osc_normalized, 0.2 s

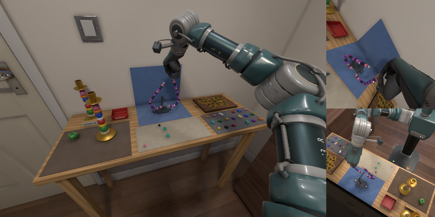R 637 -241 212, -1 -28 -96, 97 24 -8, 0, tips 17 39 105, 20 51 106, 7 43 72, -10 40 63, -21 40 57. Base. Head -18 33. Camera 136 -28 401, 80 -25 -55, -30 -95 0

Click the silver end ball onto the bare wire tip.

[0.004, 0.010, 0.039, 0.000, 0.000, 0.000, 1.00, 0.000, 0.000, 0.000, 0.000, 0.000, 0.000, 0.000, 0.000, 0.000, 0.000, 0.000, 0.000, 0.000, 0.000, 0.000, 0.000, 0.000, 0.000, 0.000, 0.000]
